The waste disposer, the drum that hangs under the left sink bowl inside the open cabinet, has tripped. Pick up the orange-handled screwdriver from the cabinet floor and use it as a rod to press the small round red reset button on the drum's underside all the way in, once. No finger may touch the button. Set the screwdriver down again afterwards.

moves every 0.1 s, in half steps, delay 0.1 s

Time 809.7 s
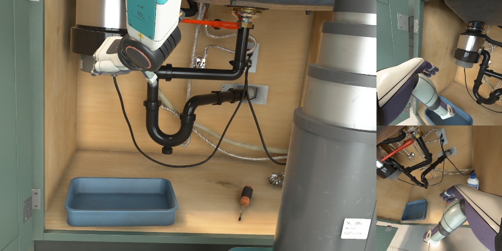C515 R584529484417553483502533594094t515490622i521603619m504605623r487605619l472601598e644480391 L472530460515560579590525464093t515510622i521397619m504395623r487394619l472399598e493461350

hold
R496498489501498496500
R489496472503496489500
R482494451506496479500
R478490438506494473500
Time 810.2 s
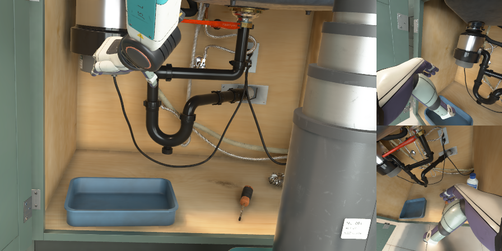C515 R582529480421558483502531595094t515490622i521603619m504605623r487605619l472602598e644480389 L472531460515560579590525464093t515510622i521397619m504395623r487394619l472399598e493461350

R475490435507494470500e458476436
R476492438508494472500e460472439
R482492449505494477500e484472457
R488494462503496484500e498478473
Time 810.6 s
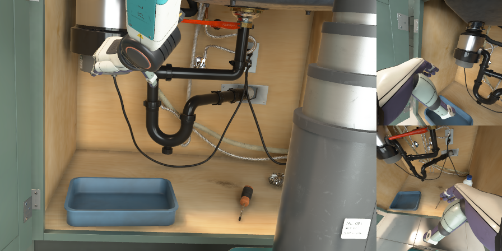C515 R578527466435575484505525597094t515490622i521603619m504605623r487605619l472602598e636474375 L471531460515560579590525464093t515510622i521397619m504395623r487394619l472399598e493461350

R493496477501498491500
hold
hold
hold
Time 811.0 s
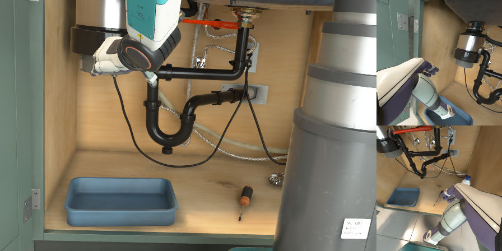C515 R577527462440578484505524597094t515490622i521603619m504605623r487605619l472602598e635471371 L472531460515560579590525464093t515510622i521397619m504395623r487394619l472399598e493461350

R500504500e510502505 L500502500
R500512500e527508512 L499510498e511512501
R500524500e535516516 L499522498e517522501
R499534498e535524516 L501534497e516530503
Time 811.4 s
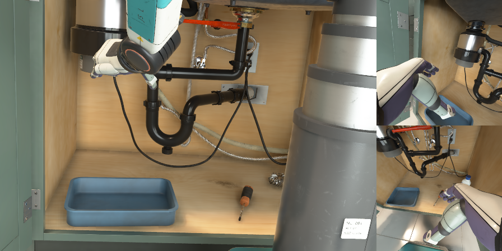C515 R577529462440578484505524597094t515490622i521603619m504605623r487605619l472602598e638472372 L472532460515560578590525464093t515510622i521397619m504395623r487394619l472398598e494462350

R499542498e531530517 L500542500e508536506
R499548498e529534518 L500550500498500501500e505540509
R502554499e523534518 L500554500e503542510
R500552500e512534513 L500552500e501540510
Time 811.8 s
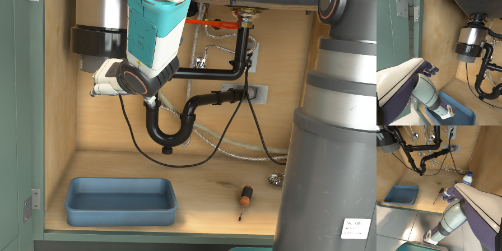C515 R577539462440578483505524597094t515490622i521603619m504605623r487605619l472602598e645478376 L472543460515561578590525463093t515510622i521397619m504395623r487394619l472398598e496470351

R500544500499500498500e502534508 L500544500e501536508
R500540500e497532503 L499540498e500532506
R500538500e496530501 L500538500e500530506
R500536500e496528499 L500536500e500530506
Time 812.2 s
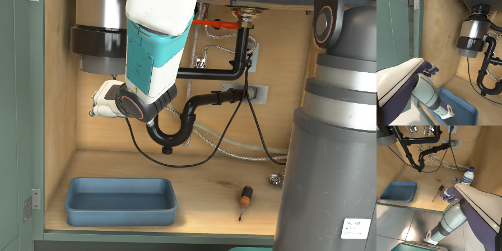C515 R577549462441579483505525597094t515490622i521603619m504605623r487605619l472602598e646485378 L471553459515561578590525463093t515510622i521397619m504395623r487394619l472398598e496478353

R499538498e496528499 L500538500e500532506
R499542498e494530500 L500540500e501532508
R500542500e494530502 L500542500e499532509
R500540500e497530503 L500540500e499532509
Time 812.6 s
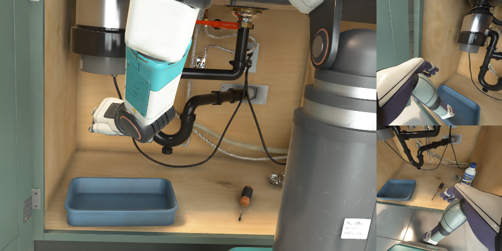C515 R577558462441579483505525597094t515490622i521603619m504605623r487605619l472602598e645491378 L472562459515561578590525463093t515510622i521397619m504395623r487394619l472398598e496485355

R500542500e497530503 L500542500e499534509
R500542500e494530502 L500542500e501534510
R500538500e494528502 L500540500e501532508
R500540500e495528504 L500540500e499532511
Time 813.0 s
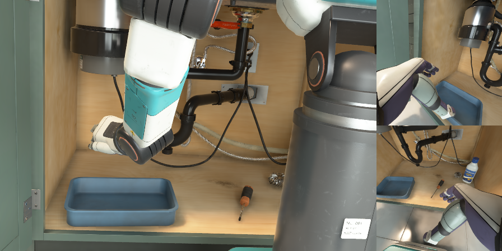C515 R577567462441579483505525597094t515490622i521603619m504605623r487605619l472602598e644498379 L472571459515561578590525463093t515510622i521397619m504395623r487394619l472398598e496492357

R501538502e495526504 L501538502e501532510
R501534502501500502500e497524503 L501534502e503530510
R501526502e498522501 L500528500502500499500e504526505
R501518502e498516501 L500516500e505518503
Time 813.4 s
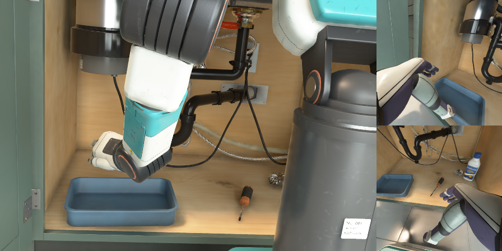C515 R577575462440578483505524597094t515490622i521603619m504605623r487605619l472602598e643504379 L472579460515561578590525463093t515510622i521397619m504395623r487394619l472398598e496499359

R501506502502500499500 L501506502
hold
hold
hold
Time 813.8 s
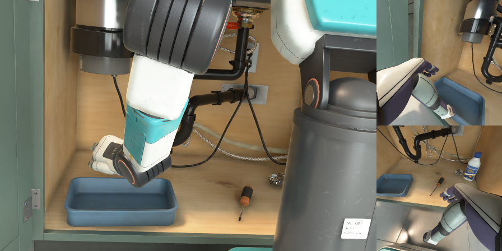C515 R577576463440579484505523597094t515490622i521603619m504605623r487605619l472602598e643505379 L472580460515560578590525463093t515510622i521397619m504395623r487394619l472398598e497501359

hold
hold
Le473494502
Le443486506
L500500500e428482510
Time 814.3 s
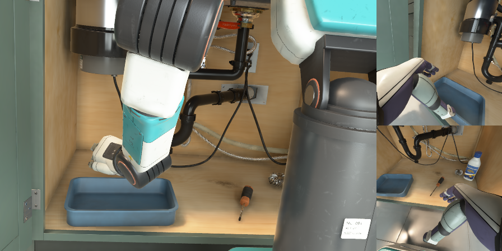C515 R577577463440579484505524597094t515490622i521603619m504605623r487605619l472602598e643506379 L472580460515560578590525463093t515510622i521397619m504395623r487394619l472398598e495501359

Le422484519
Le420486526
Le422488531
Le420490540
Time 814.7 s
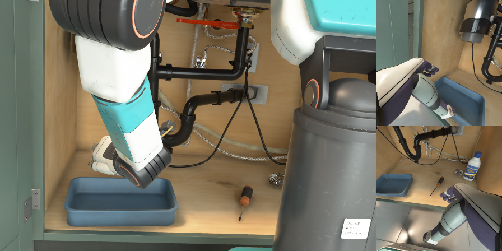C515 R577577463440579484505524597094t515490622i521603619m504605623r487605619l472602598e643506379 L472580460515560578590525463093t515510622i521397619m504395623r487394619l472398598e479497363

Le420490546
Le424492552
Le430498558
Le435498561
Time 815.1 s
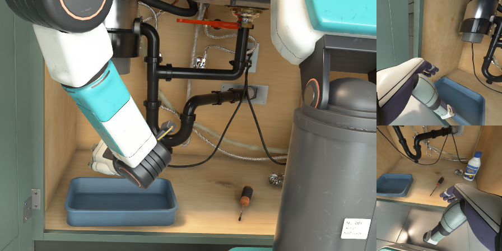C515 R577577462440579484505524597094t515490622i521603619m504605623r487605619l472602598e643506379 L472580460515560578590525464093t515510622i521397619m504395623r487394619l472398598e462495373

L501500504t500499500i500501500m500501500r500501500l500501500e444500560
L513506521495504497500t500495500i500504501m500505500r500505500l500503502e464506545
L528514541488510495500t500492500i500507502m500508500r500508500l500505503e484514530
L545524561482516495500t500490500i500509503m500510500r500510500l500507504
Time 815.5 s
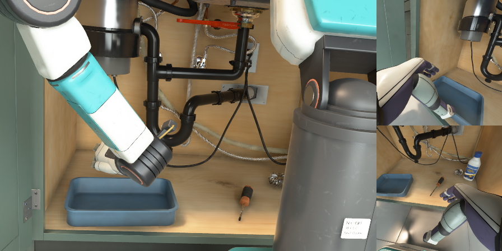C515 R577577463440579484504524597094t515490622i521603619m504605623r487605619l472602598e643506379 L474581463517562576589523461093t515507622i521399620m504398623r488398620l472400599e450496385

L554530577477520495500t500489500m500511500r500511500l501507503
R498500501 L558532584475520493500t500489500i500506501m500511500r500511500l501507503
R500500500 L561530587473520494500t500496500m500505500r500504500l500503501
L565530586475518493500t500498500i500503501m500504500r500504500
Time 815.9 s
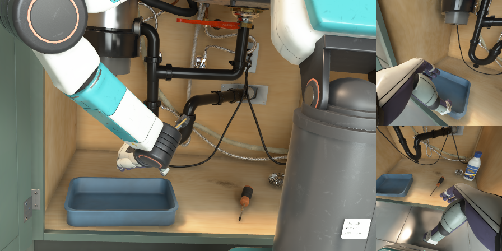C515 R577577463440579484505524597094t515490622i521603619m504605623r487605619l472602598e643506379 L486589479530573562584512447069t515494622i521408622m504411623r488411620l472409603e451503391

L567528584475514495500t500499500i500505501m500502500l500502501
L568528581476510497500t500498500l500500501
L569526579478506497500i500502500m500500499
L571526578479502498500t500496500i500504500m500502500l500502501
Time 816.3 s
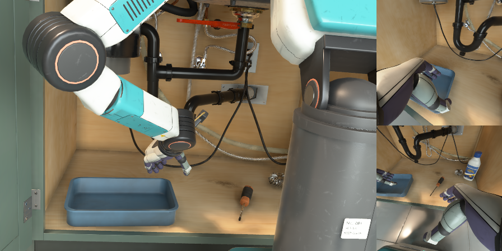C515 R577577463440579484505524597094t515490622i521603619m504605623r487605619l472602598e643506379 L501595497537581545579498438064t515492622i521413623m504413623r488413620l472410604e455517403

L574524575479498498500t500501500i500501500m500501500l500501500
L580522573480494498500t500499500i500502500l500502501
L581522571483488499500i500499500
L585520568485482500500
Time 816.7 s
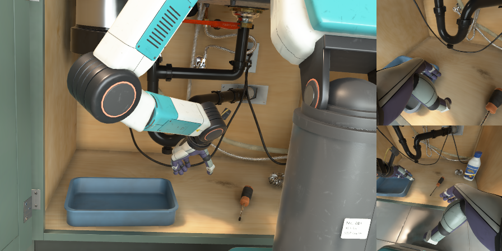C515 R577577462440579484505524597094t515490622i521603619m504605623r487605619l472602598e643506379 L517601514538586534580488442061t515491622i521415623m504414623r488413620l472412604e467532419

L588516564487476500500
L589520562490472501500
L588526560492470501500e622526574
L583534551494472500500e615512570
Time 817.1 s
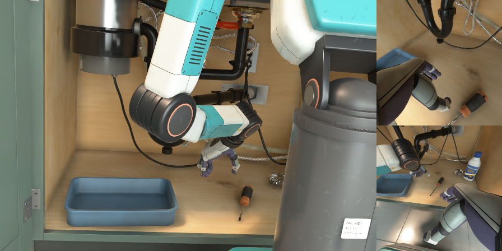C515 R577577462440579484505524597094t515490622i521603619m504605623r487605619l472602598e643506379 L536606528531589532590484459061t515490622i521414623m504414623r488413620l472412605e492544435

L573540544498474501500e607502565
L557538532500478500500e585494550
L538528521500484500500e554492544
L520514510e524494528
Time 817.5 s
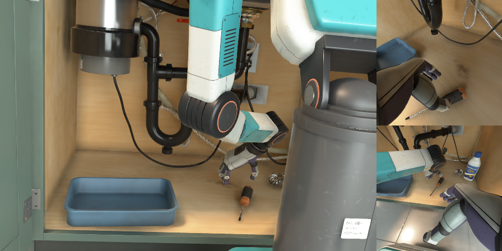C515 R577577463440579484505524597094t515490622i521603619m504605623r487605619l472602598e643506379 L551614537525590536596483476061t515490622i521414623m504414623r488413620l472412605e514545449

L508504504500498500500
hold
hold
L508522499499502498500t500499500i500502500m500501500r500501500l500501500e496496520
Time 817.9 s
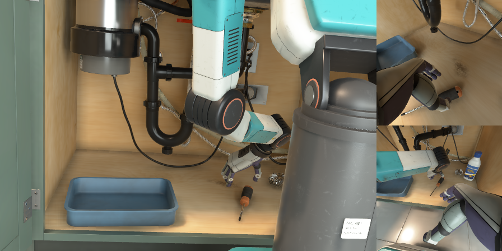C515 R577577462440579484505524597094t515490622i521603619m504605623r487605619l472602598e643506379 L552615538524590536596483478061t515490622i521414623m504414623r488413620l472412605e517544453

L519546500499506498500t500496500i500505500m500505500r500504500l500504501e500490540
L519552507i500505500e511486547
L516548510500502500500t500496500i500504500m500504500r500504500l501500500e523484545
L512542511r500503500l501500500e526484542
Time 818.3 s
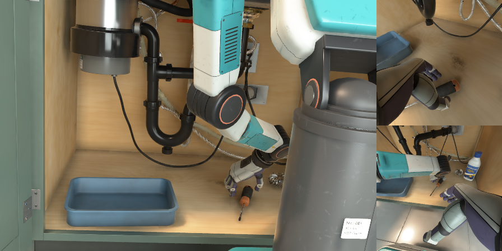C515 R577577463440579484505524597094t515490622i521603619m504605623r487605619l472602598e643506379 L556624539526590536595482475053t515487622i521419623m504419623r488417620l472416606e518542459

L507532508e524484536
L506526500t500497499i500503500m500502500l500503501e515490520
L504522499t500490498i500507499m500504499
R499500503 Lt501485497i500510499m500505499
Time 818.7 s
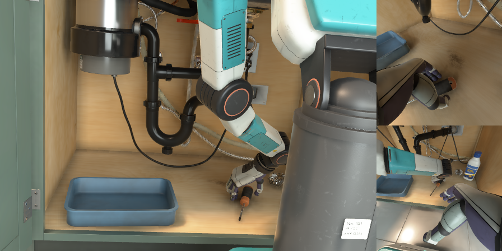C515 R577577462440579484505523597094t515490622i521603619m504605623r487605619l472602598e643505379 L557628540523591536596485475048t515484622i521421623m504420623r490421618l473416606e523538467

L503520497500502494500t500503500i500497500m500499500r498498501
L503520497r498498502l500501500
R499500503 Lt499510502r498497502
Li500498500
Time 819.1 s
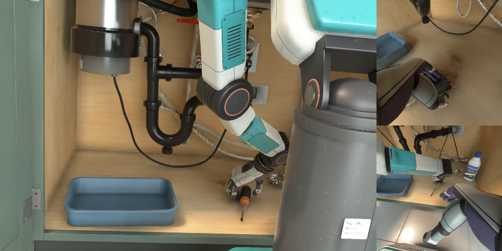C515 R577577462440579484504523597094t515490622i521603619m504605623r487605619l472602598e643506379 L557628540522591535596486475047t515483621i521421623m504421622r490423617l473418606e523538467

R500500500 L503514497t500500501i500504500m500503500r497500502l500501500
L501504497t500495500i500508500m500506500r498504502l500504501
L499498498t500492500i500511500m500510500r498508502l500507501e478504497
Lt500489499i500511500m500511500r498511501l500509501
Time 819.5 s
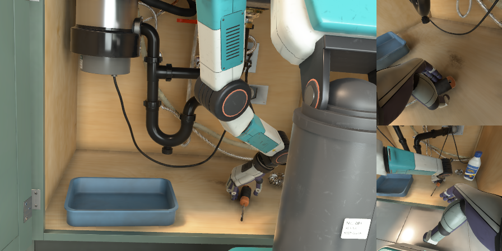C515 R577577462440579484505524597094t515490622i521603619m504605623r487605619l472602598e643506379 L556627541523591535596485475042t515483622i521425623m504425623r489423619l473421607e522539467

R500498500 Lt500489500i500504500m500504500r499507500l500510501
Lt500495500i500504500m500504500r499504500l500508501
Lt500496498i500503499m500502499r500504500l500507500
Lt502481493i499513497m500507498
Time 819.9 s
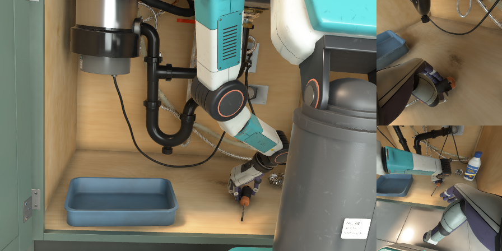C515 R577577462440579484505524597094t515490622i521603619m504605623r487605619l472602598e643506379 L556627541525590535595484475029t515476623i521432623m504431623r487432620l472432608e520539467

Lt504467485i499519494m500511496
Lt504464483i499520494m500511496r500506498
Li500521494m500511496
Lt503465484i500523493m501513495l500502500
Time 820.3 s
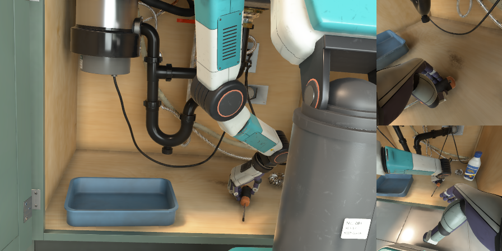C515 R577577462440579484505524597094t515490622i521603619m504605623r487605619l472602598e643506379 L556627541525590535595483475025t516473621i520434623m504432622r487434620l472435608e520539467

L499492498t502468486i500522494m501513496r501505499
L501476497t500471488i499520494m501512496r501504499
L499460496500494500500t499477491i499515496m500509497r501503499e484510478
L490452488500482500500t498485496i499510498m500506498r500502499e490512470
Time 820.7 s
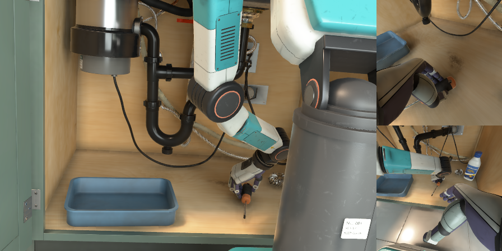C515 R577577463440579484505524597094t515490622i521603619m504605623r487605619l472602598e643506379 L557624540525590536595483475025t517474621i522434623m504433623r488434620l472437608e518540466

L483454480500472500500t498486496i499509498
L480462477500466500500t499485495
L479470475500464500500t500483495r500502500
L479476475500464500500t501482494e507502489
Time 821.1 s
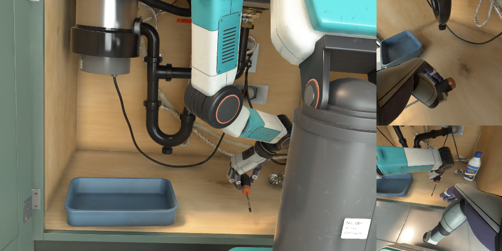C515 R577577463440579484505524597094t515490622i521603619m504605623r487605619l472602598e643506379 L553615536517590540598483496026t514475622i521435623m504433623r487434619l472437608e517542460

L480482477500464500500t502479493i500511497m500507498e502500499
L480486477500462500500t502478492i500512497r500504499e498498507
L482488476500462500500t502475492i499514497m500510497l500501500e500498506
L482490476500464500500r501505499e505498503
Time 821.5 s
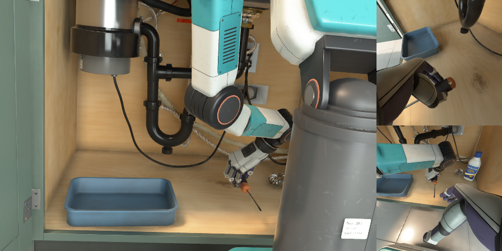C515 R577577462440579484504524597094t515490622i521603619m504605623r487605619l472602598e643506379 L547611531506590544596482524026t515475621i521435623m504433623r487433620l472437608e517542459

L482494476498464501500e504498505
L480496477498464501500t502478493i500513497m501509497r501504499e502500506
L478496478500464500500t501481494i500511497m501508497e506500498
L480498477500464500500t500484495i500510498m501507498r500503499e510502493
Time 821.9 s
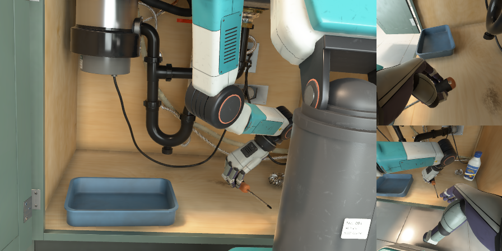C515 R577577463440579484505524597094t515490622i521603619m504605623r487605619l472602598e643506379 L543610526494590543586483549025t515475622i521435623m504433623r488434620l472438608e517542460

L480500477500462500500t500485496i500508498m500506498e512502492
L478502476500462500500t500486496r500502499
L478500478500464500500
L480502477498464501500t500486496r500501500
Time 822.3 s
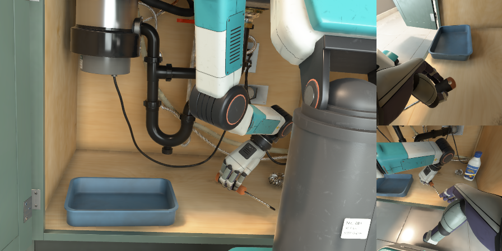C515 R577577463440579484505524597094t515490622i521603619m504605623r487605619l472602598e643506379 L538610521482590540569482571026t515475622i521435623m504433623r488434619l472438608e520542458

L480504477498464501500t500484496
L478506478500464500500t501483495i500509498m500507498
L478508478500464500500r500503499
L479510479500462500500
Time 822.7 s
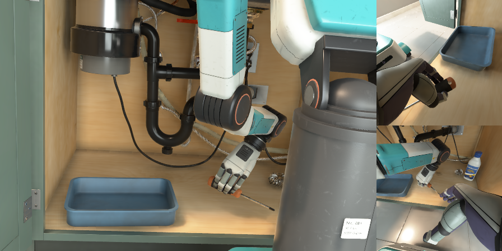C515 R577577462440579484505524597094t515490622i521603619m504605623r487605619l472602598e643506379 L533611516472590533547483587026t514475622i521435623m504433623r488434620l472438608e522543456

L479514479500462500500
L478520478500464500500
L480526477500466500500t501484495r500501500
L481528481500466500500
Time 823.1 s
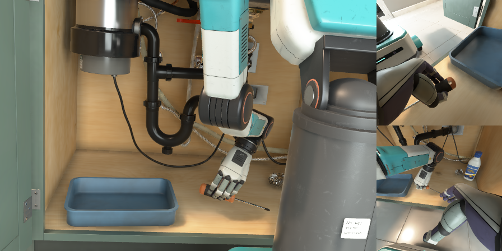C515 R577577463440579484505524597094t515490622i521603619m504605623r487605619l472602598e643506379 L528616511463590524521483596026t515475622i521435623m504433623r487435619l472438608e523543455

L482530483500470500500
L486536488500476500500
R500500500 L491538492500486500500
R500500500 L495532497500494500500
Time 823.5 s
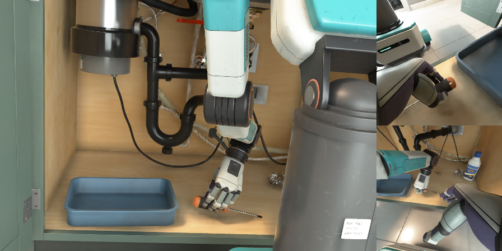C515 R577577462440579484505524597094t515490622i521603619m504605623r487605619l472602598e643506379 L524623507459590516501483599026t515475622i521435623m504433623r487434620l472438608e525542457

L498524501
hold
R500498500 Lt500489497i499506499m501505498
Lt500485496i499508499m500506498
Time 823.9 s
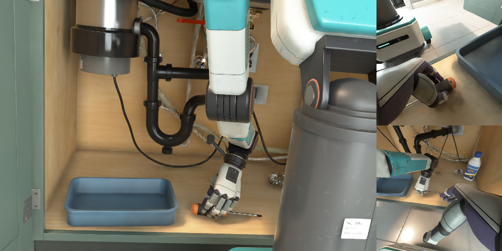C515 R577577462440579484504524597094t515490622i521603619m504605623r487605619l472602598e643506379 L524627507459590515499483599026t516475622i522435623m504433623r487434620l472438608e526541460

Lt500483495i499509498m500507497r501502499
Lt500490498i500505499m500504499r500501500
Lt500499500i500501500m500501500r499500500
Lt500501500i500499500m500499500r500499500l500499500
Li500499500m500499500r500499500
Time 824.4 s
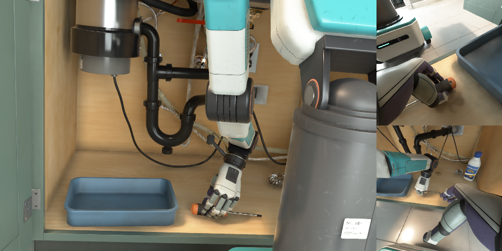C515 R577577463440579484505524597094t515490622i521603619m504605623r487605619l472602598e643506379 L524627507459590515500483599027t516476622i521434623m504433623r487434620l472438608e526541460

Lt500501500i500499500m500499500r500498500l500498500
Li500498500m500498500r500498500l500498500
Lt500504500i500495500m500495500r500494500l500495500
Lt499507500i500490500m500490500r500492500l500488500
